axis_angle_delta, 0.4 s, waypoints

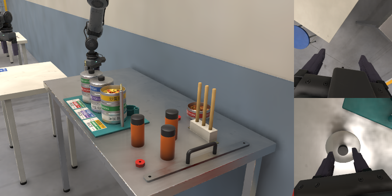R 424 -224 55, 0 0 -100, -100 -7 0, 48. L 257 296 179, 0 0 -100, 0 -100 0, 94. Base. Camera -748 -1339 583, 78 50 -38, 54 -84 0

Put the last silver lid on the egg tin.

right position: 0.0 0.0 -2.8; rotation: -0.18 0.01 0.98 0.1; gripper: 0.8
left position: 0.0 0.0 0.0
base: 0.0 0.0 0.0
